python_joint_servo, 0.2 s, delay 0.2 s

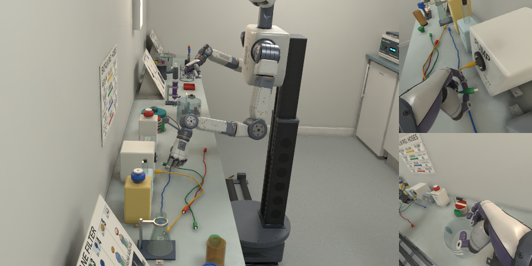R joints -22 46 24 127 90 -67 17, 380 -261 248, -12 70 -71, 98 17 0, 21, tips 17 22 106, 17 72 108, 6 43 74, -10 40 66, -22 39 60. L joints 4 13 13 96 -12 -79 89, 506 443 27, 38 -16 -91, 2 -98 18, 2, tips 17 -34 106, 23 -57 108, 7 -45 62, -10 -44 56, -22 -42 51. Torso joints 780. Base. Camera 508 2150 870, -7 -93 -37, -100 6 6
right.servo_j([-0.377, 0.795, 0.425, 2.213, 1.566, -1.169, 0.293])
right.gripper.move(0.021)
right.move_thumb(0.017, 0.022, 0.106)
right.move_index(0.017, 0.072, 0.108)
right.move_middle(0.006, 0.043, 0.074)
right.move_ring(-0.010, 0.040, 0.066)
right.move_little(-0.022, 0.039, 0.060)
left.servo_j([0.064, 0.225, 0.219, 1.670, -0.212, -1.375, 1.549])
left.gripper.move(0.002)
left.move_thumb(0.017, -0.034, 0.106)
left.move_index(0.023, -0.057, 0.108)
left.move_middle(0.007, -0.045, 0.062)
left.move_ring(-0.010, -0.044, 0.056)
left.move_little(-0.022, -0.042, 0.051)
torso.move(0.780)
base.move(0.000, 0.000, 0.000)

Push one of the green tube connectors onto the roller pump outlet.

right.servo_j([-0.377, 0.794, 0.423, 2.211, 1.565, -1.168, 0.291])
right.move_index(0.016, 0.072, 0.108)
right.move_middle(0.006, 0.043, 0.075)
right.move_little(-0.021, 0.039, 0.060)
left.servo_j([0.099, 0.206, 0.210, 1.637, -0.267, -1.408, 1.607])
left.gripper.move(0.000)
left.move_thumb(0.020, -0.046, 0.099)
left.move_index(0.021, -0.045, 0.100)
left.move_ring(-0.010, -0.044, 0.055)
base.move(0.000, 0.000, -0.001)
